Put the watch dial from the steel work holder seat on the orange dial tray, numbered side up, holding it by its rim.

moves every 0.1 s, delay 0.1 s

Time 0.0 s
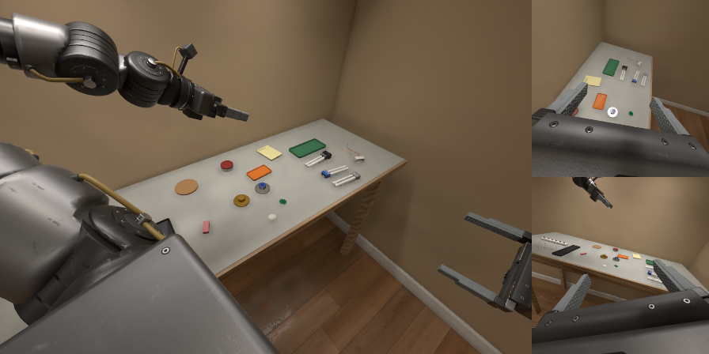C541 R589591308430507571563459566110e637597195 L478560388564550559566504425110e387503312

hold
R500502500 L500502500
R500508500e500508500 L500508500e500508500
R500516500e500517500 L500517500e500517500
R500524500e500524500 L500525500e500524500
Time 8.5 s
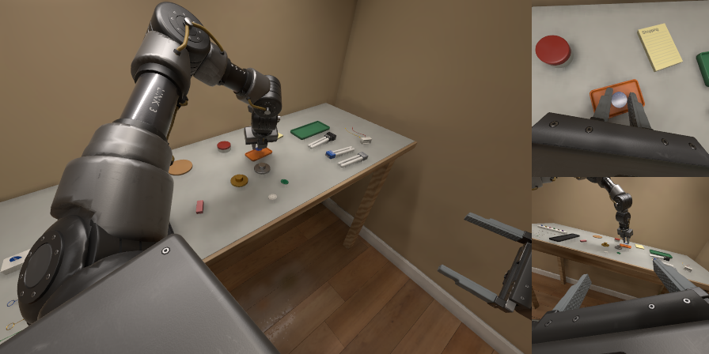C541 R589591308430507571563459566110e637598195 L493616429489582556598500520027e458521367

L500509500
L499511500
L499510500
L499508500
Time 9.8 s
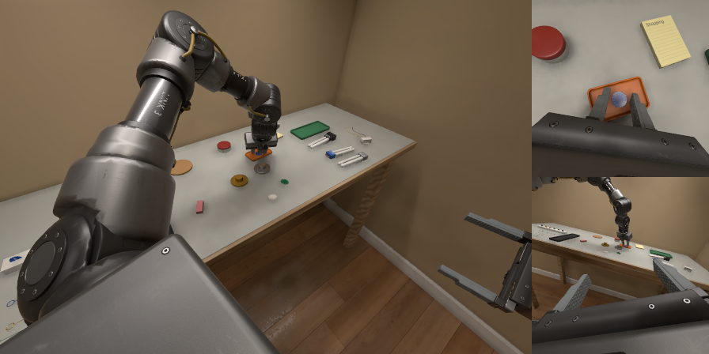C541 R589591308430507571563459566110e637598195 L493621429489582556598500520035e459524368

L500493499
L500484498500500500514
L501475496
L502467491500500500540
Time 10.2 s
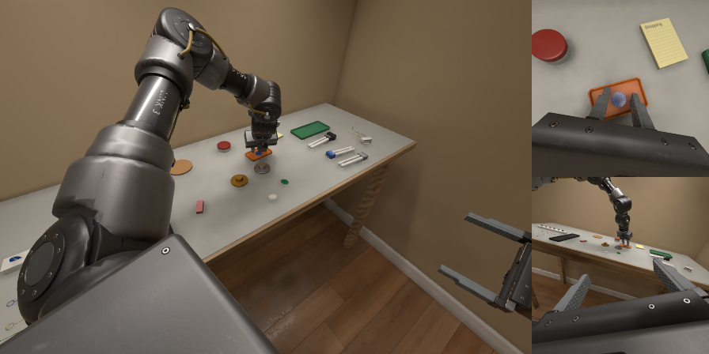C541 R589591308430507571563459566110e637598195 L493618429489582556598500520035e459522367

L503461484500500500534e490477489
L504458477500500500540e488477488
L505461472500500500533e491477487
L505468474e496479488
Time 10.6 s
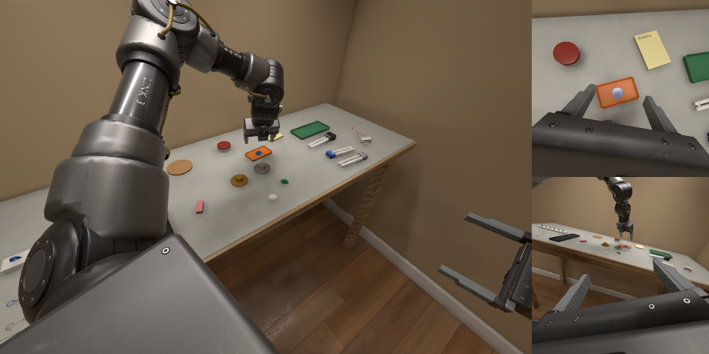C541 R589591308430507571563459566110e637598195 L494604423489582556598500519091e455513363

L504478480
L503488488
hold
hold
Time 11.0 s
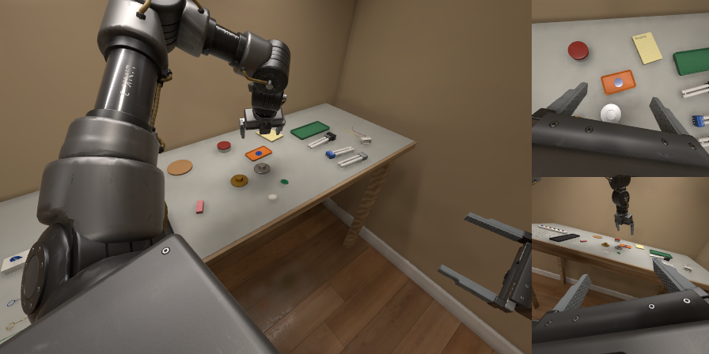C541 R589591308430507571563459566110e637598195 L495594415489582556598500519110e453507359

hold
L500500499
hold
hold
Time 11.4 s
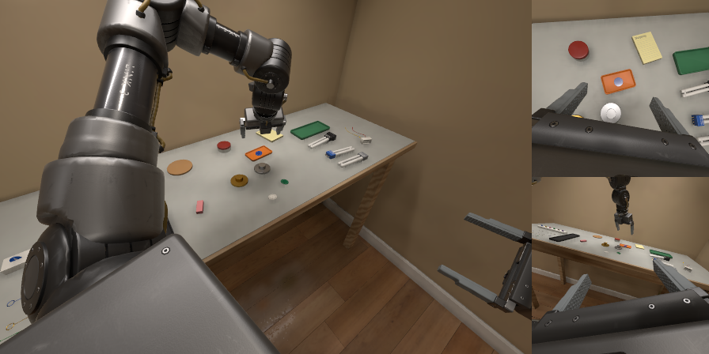C541 R589591308430507571563459566110e637598195 L496594414489582556598500519110e453506359

hold
hold
hold
hold
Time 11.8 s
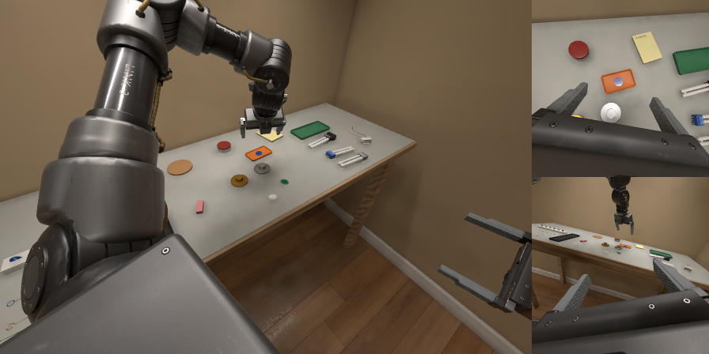C541 R589591308430507571563459566110e637598195 L496594414489582556598500519110e453506359

hold
hold
hold
hold
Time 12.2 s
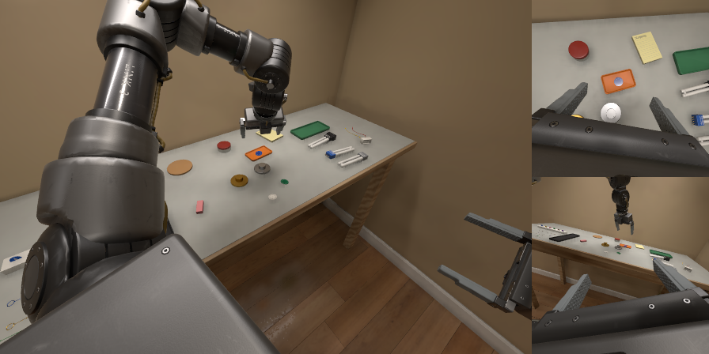C541 R589591308430507571563459566110e637598195 L496594414489582556598500519110e453506359

done
